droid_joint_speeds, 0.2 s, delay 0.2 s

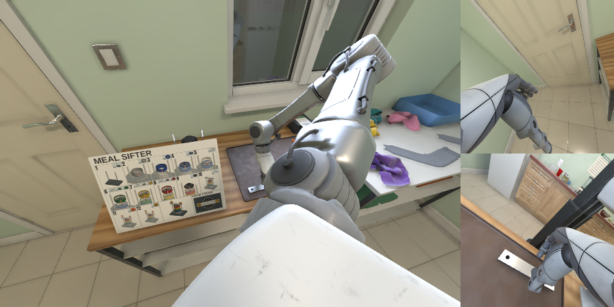R joints 50 106 -103 112 -60 64 31, 222 -477 51, 0 0 -100, -80 59 0, 13, tips 17 31 122, 18 74 124, 7 47 79, -11 44 70. L joints 14 81 20 132 80 -94 42, 490 449 372, 0 0 -100, -100 0 0, 104, tips 9 10 133, 25 -112 135, 6 -113 135, -11 -113 131. Torso joints 704. Base. Head -51 45. Camera 103 -63 626, 44 -55 -71, -78 -62 0

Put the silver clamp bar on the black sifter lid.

[0.00, 0.00, 0.00, 0.00, 0.00, 0.00, 0.00, 0.78, 0.000, 0.000, 0.000, 0.000, -0.007, 0.000, 0.000, 0.000, 0.000, 0.000, 0.000, 0.000, 0.00, 0.00, 0.00, 0.00, 0.00, 0.00, 0.00, 0.00, 0.000, 0.000, 0.000, 0.000, 0.000, 0.000, 0.000, 0.000, 0.000, 0.000, 0.000, 0.000, 0.000, 0.000, 0.000, 0.00, 0.00, 0.00]
